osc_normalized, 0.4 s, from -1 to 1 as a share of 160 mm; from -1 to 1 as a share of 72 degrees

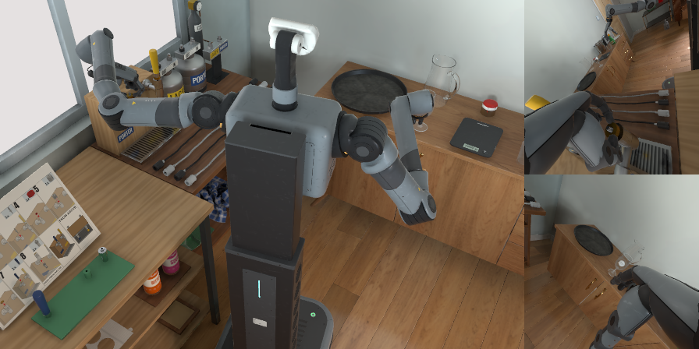R 511 -325 212, 0 0 -100, 100 0 0, 96, tips 17 -13 122, 29 106 123, 6 107 125, -18 107 121. L 307 654 277, 0 0 -100, -50 86 0, 10, tips 18 -27 107, 25 -64 108, 6 -45 63, -14 -42 57. Base. Camera -1064 -321 1395, 69 24 -68, 32 -95 -1

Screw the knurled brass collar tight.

[0.000, 0.000, 0.000, 0.000, 0.000, 0.000, -1.00, 0.000, 0.000, 0.000, 0.000, 0.000, 0.000, 0.000, 0.000, 0.000, 0.000, 0.000, 0.000, -0.001, 0.001, 0.019, 0.000, 0.000, 0.000, 0.81, 0.000, 0.030, 0.011, 0.000, -0.042, 0.017, 0.000, 0.000, 0.000, 0.000, 0.000, 0.000, 0.000, 0.000, 0.000]
